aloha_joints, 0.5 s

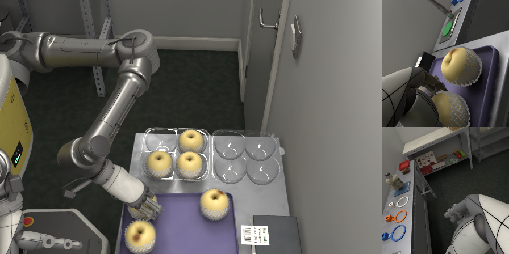R joints 66 129 -33 136 -88 100 -8, 355 -473 272, 76 -13 -64, -45 -82 -36, 104, tips 9 -10 133, 25 112 135, 7 113 135, -11 113 131. L joints 102 12 -75 103 -126 95 -110, 467 -170 48, 25 30 -92, -83 55 -5, 78, tips 11 -4 134, 26 -98 136, 7 -97 135, -11 -43 72. Torso joints 586. Base. Camera 580 -837 1023, 2 70 -71, 100 -2 0
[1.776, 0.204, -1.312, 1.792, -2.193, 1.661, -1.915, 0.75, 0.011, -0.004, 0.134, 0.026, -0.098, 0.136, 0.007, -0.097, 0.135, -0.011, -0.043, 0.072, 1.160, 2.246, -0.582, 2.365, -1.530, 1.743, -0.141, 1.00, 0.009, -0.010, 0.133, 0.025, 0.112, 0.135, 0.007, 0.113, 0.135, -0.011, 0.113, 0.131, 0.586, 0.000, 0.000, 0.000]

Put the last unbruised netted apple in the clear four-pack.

[1.776, 0.204, -1.312, 1.792, -2.193, 1.661, -1.915, 0.58, 0.011, -0.013, 0.134, 0.025, -0.090, 0.136, 0.007, -0.091, 0.135, -0.010, -0.043, 0.071, 1.160, 2.246, -0.582, 2.365, -1.531, 1.743, -0.141, 1.00, 0.009, -0.010, 0.133, 0.025, 0.112, 0.135, 0.007, 0.113, 0.135, -0.011, 0.113, 0.131, 0.586, 0.000, 0.000, 0.000]
